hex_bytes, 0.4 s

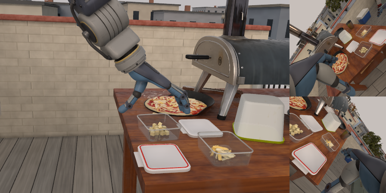R 26 200 602, 0 100 2, 98 -1 18, 81, tips 13 -26 93, 18 106 93, 3 108 92, -11 108 90. L -149 32 935, 0 100 0, -98 0 -18, 81, tips 13 10 103, 18 -89 104, 3 -89 105, -11 -90 102. Camera 345, 1 26 96, 100 -5 0

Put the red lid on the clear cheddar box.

AAF9DBACA7E38327FC0007FF88F8637FF7898408007C38258017F380A7FE8008008008007FF000800800800800800800800800800800800800
